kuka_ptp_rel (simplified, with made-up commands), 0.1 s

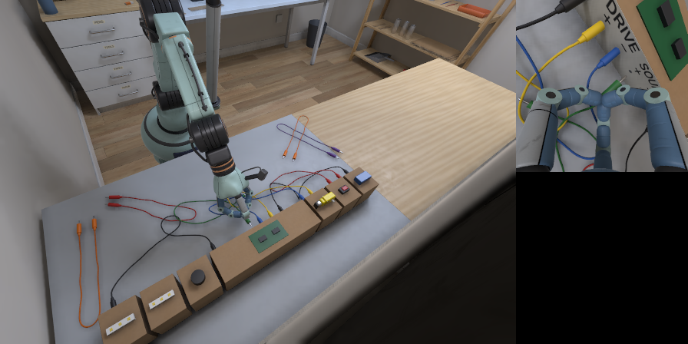R joints 6 9 95 16 34 49, 612 -23 45, 49 8 -87, 40 -91 14, 1, tips 0 -8 132, 7 4 128, -7 7 133. Torso joints 25. Base. Camera 885 -189 636, -50 38 -78, 54 84 6

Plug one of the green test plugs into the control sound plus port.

GRIP(0.0)
